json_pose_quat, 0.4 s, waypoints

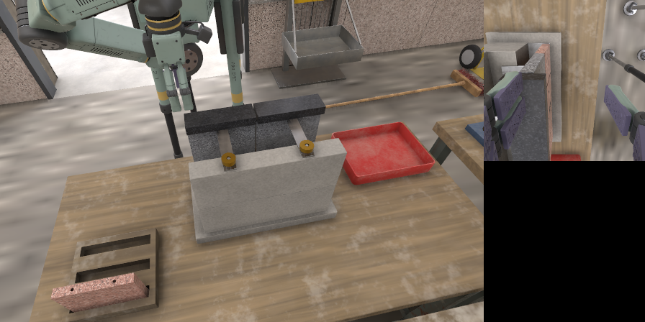R 525 80 325, 0 0 -100, -96 -26 0, 78. Base. Camera 1060 275 711, -66 -8 -75, -8 100 -4
{"arm": {"position": [0.525, 0.080, 0.325], "rotation": [0.001, 0.795, -0.606, 0.000], "gripper": 0.078}, "base": [0.000, 0.000, 0.000]}

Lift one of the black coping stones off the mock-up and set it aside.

{"base": [0.017, 0.053, -0.001]}
